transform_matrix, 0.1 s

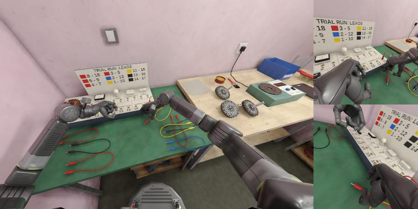R 510 65 897, -19 14 -97, 58 81 0, 14, tips 17 26 105, 18 67 106, 6 43 73, -10 40 64, -21 39 59. L 463 231 991, 2 -67 -74, -100 -3 0, 11, tips 18 -28 106, 18 -66 108, 6 -43 74, -10 -40 66, -21 -39 60. Base. Head 0 45. Camera 76 2 1456, 70 0 -71, 0 -100 0
right matrix: -0.791 0.581 -0.192 0.510 0.564 0.814 0.139 0.065 0.237 0.002 -0.972 0.897; gripper: 0.014; thumb: 0.017 0.026 0.105; index: 0.018 0.067 0.106; middle: 0.006 0.043 0.073; ring: -0.010 0.040 0.064; little: -0.021 0.039 0.059
left matrix: 0.028 -0.999 0.019 0.463 -0.740 -0.034 -0.672 0.231 0.672 0.004 -0.741 0.991; gripper: 0.011; thumb: 0.018 -0.028 0.106; index: 0.018 -0.066 0.108; middle: 0.006 -0.043 0.074; ring: -0.010 -0.040 0.066; little: -0.021 -0.039 0.060
base: 0.000 0.000 0.000
head: -0.001 0.784

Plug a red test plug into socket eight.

right matrix: -0.707 0.616 -0.347 0.505 0.553 0.787 0.273 0.066 0.442 0.001 -0.897 0.875; gripper: 0.015; thumb: 0.017 0.026 0.106; index: 0.017 0.066 0.108; middle: 0.006 0.043 0.075; ring: -0.010 0.040 0.066; little: -0.021 0.038 0.060
left matrix: 0.028 -0.999 0.019 0.463 -0.740 -0.033 -0.672 0.232 0.672 0.005 -0.741 0.991; middle: 0.006 -0.044 0.074
head: -0.002 0.784
